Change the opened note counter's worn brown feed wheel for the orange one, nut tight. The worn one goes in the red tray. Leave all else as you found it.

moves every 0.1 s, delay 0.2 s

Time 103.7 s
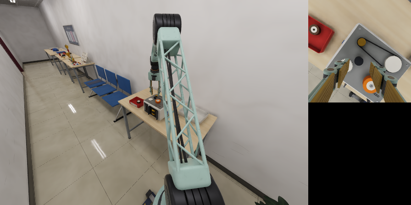C535 R505646505500600500597500474059e514506401

hold
hold
hold
hold
R500511501500500500486
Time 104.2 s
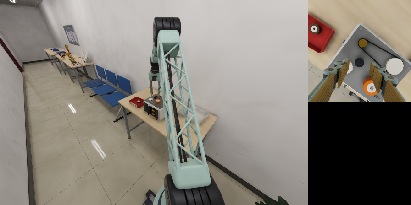C535 R505646505500600500597500475059e515506401

R500522501
R500525501
R500519500
R500510501
hold
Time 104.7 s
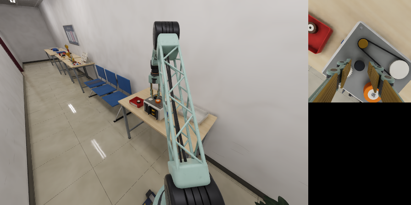C535 R505654505500600499597500475045e514510404

hold
R500499499500500500475
hold
hold
hold
